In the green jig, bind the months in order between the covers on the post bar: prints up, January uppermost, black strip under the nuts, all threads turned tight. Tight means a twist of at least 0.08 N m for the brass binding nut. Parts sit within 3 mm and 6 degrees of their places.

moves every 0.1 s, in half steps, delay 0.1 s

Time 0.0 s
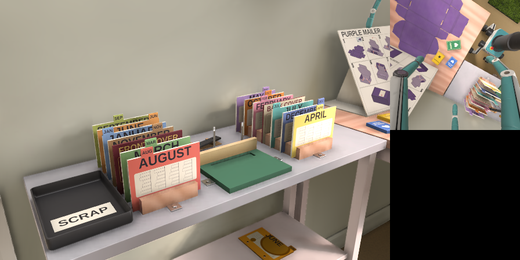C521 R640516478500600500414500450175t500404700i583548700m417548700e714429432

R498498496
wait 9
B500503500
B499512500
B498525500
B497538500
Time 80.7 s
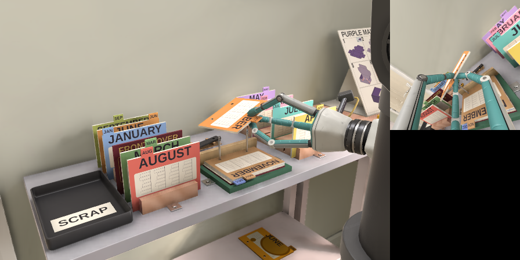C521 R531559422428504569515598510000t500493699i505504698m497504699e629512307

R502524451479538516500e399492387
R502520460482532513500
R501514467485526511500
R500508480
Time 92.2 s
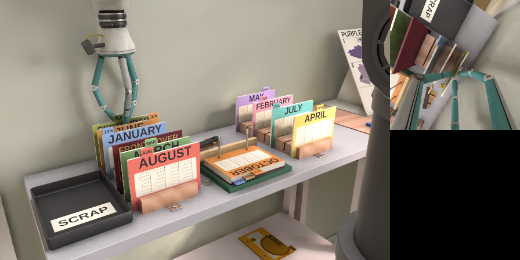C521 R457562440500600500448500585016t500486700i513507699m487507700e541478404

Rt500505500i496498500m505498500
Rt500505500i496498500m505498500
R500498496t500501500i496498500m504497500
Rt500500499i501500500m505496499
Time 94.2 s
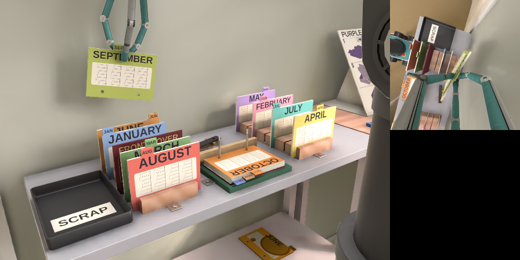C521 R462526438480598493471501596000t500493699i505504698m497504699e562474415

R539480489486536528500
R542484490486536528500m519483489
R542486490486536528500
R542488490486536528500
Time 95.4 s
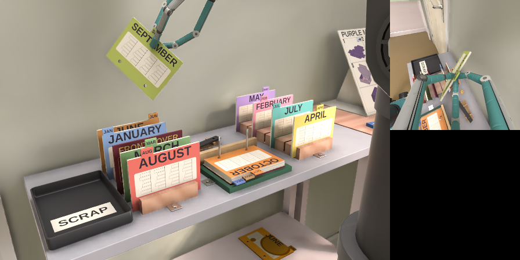C521 R481520434432573502529525592000t500493699i505504698m497504699e609497398

R545510489485534531500i481485490m518482489
R547512488487536530500
R547514488487536530500
R546518486485536531500
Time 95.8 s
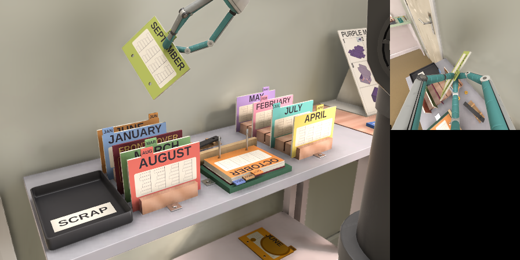C521 R488521434421560511541539583000t500493699i505504698m496504699e623502384

R546520486485534531500
R545524484485534531500
R546526486485534531500
R545528484485536531500
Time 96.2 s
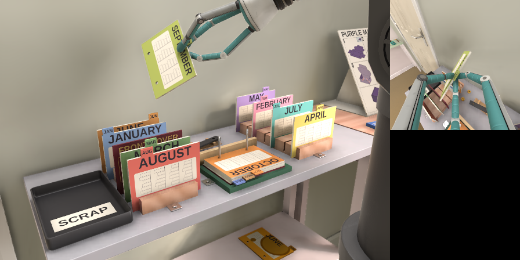C521 R496523432415547523548553569000t500493699i505504698m496504699e630508365

R547528483485536531500
R546530481485536531500
R546534481485534531500
R546538481485534531500
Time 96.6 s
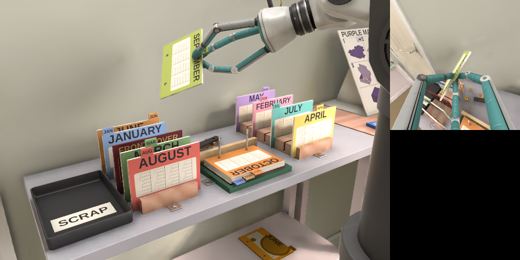C521 R503527431413534537550568554000t500493699i505504698m496504699e631514341

R546540481485534531500
R545542478483536532500
R544544476483536532500
R543548474483534532500
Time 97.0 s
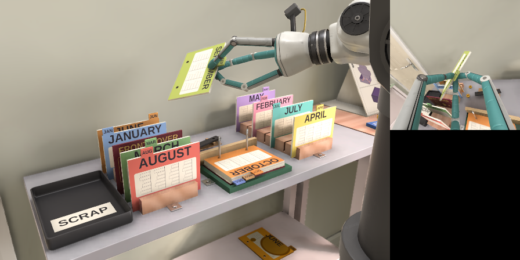C521 R512533429417523551545581538000t500493699i505504698m496504699e628515320

R543550474483534532500
R542554472483532530500
R542558470483534530500i482485490m518481489
R539562465481532531500
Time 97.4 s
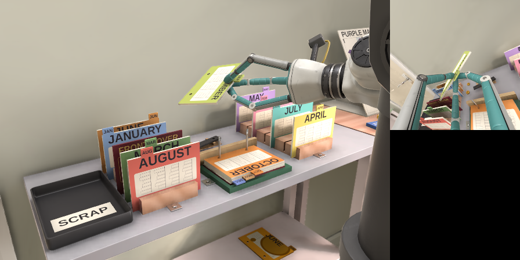C521 R520541426425513565535591521000t500493699i505504698m496504699e624514304

R538566463481532531500
R537570459481532531500
R535574456479532531500
R529570456479528527500
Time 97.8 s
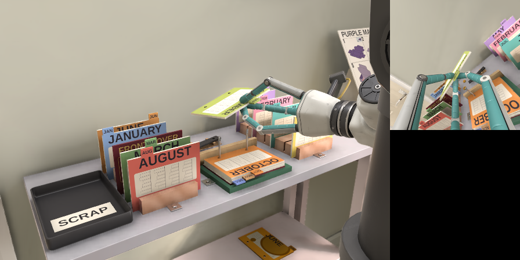C521 R527552421436509577520598506000t500492699i505504698m496503699e623511296

R522562462484524523500e492496482
R516544471489516514500e492498488
Re496500495
R502508495497504503500t499520492i483485491m517481489
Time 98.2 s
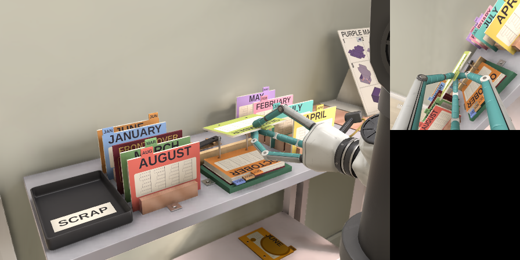C521 R532563415447508584506600494000t500492699i505504698m496503699e621510293

R499502498
hold
hold
R496504502503500501500
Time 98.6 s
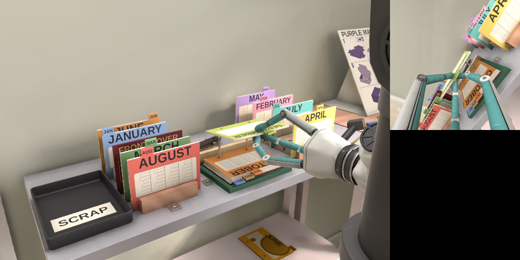C521 R533564414448508585504600493000t500492699i505503698m496503699e621510292

R495510502
R494518505505500502500
R493522503507502501500
R495524502
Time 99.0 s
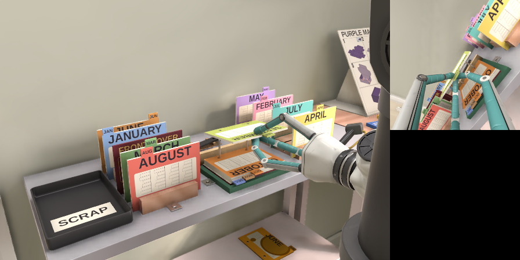C521 R532566414449506585503600495000t500492699i505503698m496503699e622511295

R496524502502500499500
R497530499494500496500
R498538501486500493500
R498542501482500488500
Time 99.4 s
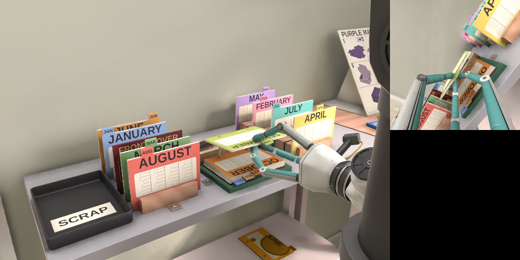C521 R532571415449507586504600495000t500492699i505503698m496503699e622513299

R498542501481500487500
R497528499t499521492i484486491
R497514499491500495500
hold
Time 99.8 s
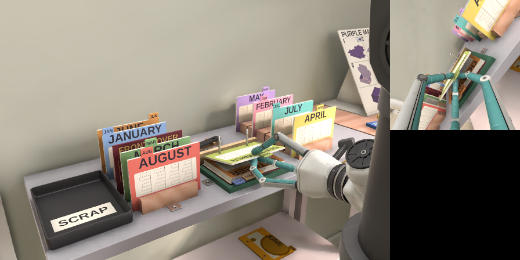C521 R532578415450518585510598486000t500492699i505503698m496503699e616513294

hold
hold
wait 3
R499498503
Rt499521492i485486492
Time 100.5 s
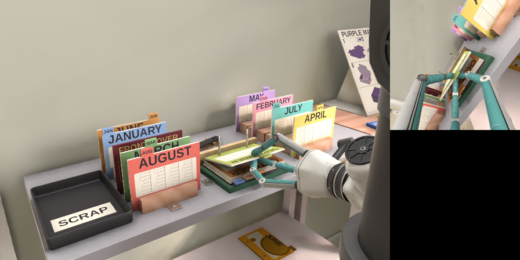C521 R532578415450519584510598484000t500492699i505503698m496503699e614513293

hold
hold
Rt499516494i489489494m513487493
Rt500505498i496496498m504495498
Rt500499500i501500500m499500500
